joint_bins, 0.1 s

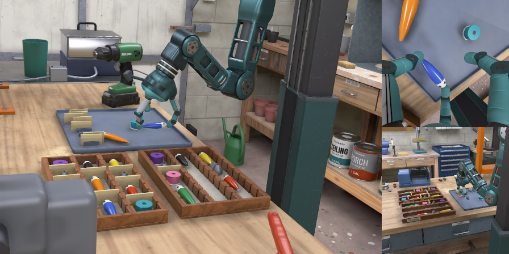R joints -33 4 124 -11 -96 157, 394 116 72, 10 -38 -92, -72 -66 20, 81, tips 0 -50 153, 39 23 152, -44 25 153. Torso joints 770. Base. Camera 538 1486 490, -18 -94 -30, -98 16 8

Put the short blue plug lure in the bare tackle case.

119 131 126 137 127 122 134 128 128 128 128 128 128 128 128 128 128 128 128 128
